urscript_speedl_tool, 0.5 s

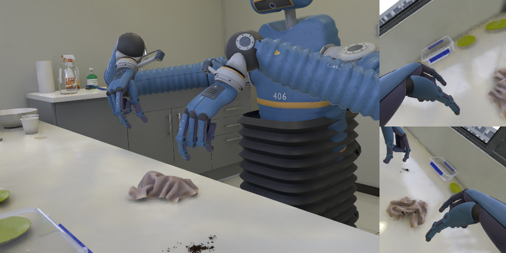R -161 161 1006, 24 97 -6, -50 7 -86, 38, tips 15 0 143, 15 72 142, 6 34 81, -9 32 71. L 8 192 753, -15 97 20, 68 -4 73, 38, tips 15 0 143, 15 -72 142, 6 -34 81, -8 -32 71. Camera 344, -1 18 98, 100 5 0

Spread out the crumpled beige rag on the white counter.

speedl(in_tool([0.032, 0.103, 0.135, 0.06, 0.13, -0.22]), a=5) # right
rq_move(219) # right
set_thumb([0.000, 0.033, 0.003]) # right
set_index([0.000, -0.014, 0.000]) # right
set_middle([0.000, 0.000, 0.000]) # right
set_ring([0.000, 0.000, 0.000]) # right
speedl(in_tool([0.099, 0.090, 0.119, -0.01, 0.14, -0.10]), a=5) # left
rq_move(219) # left
set_thumb([0.000, -0.035, 0.003]) # left
set_index([0.000, 0.013, 0.000]) # left
set_middle([0.000, 0.000, 0.000]) # left
set_ring([0.000, 0.000, 0.000]) # left
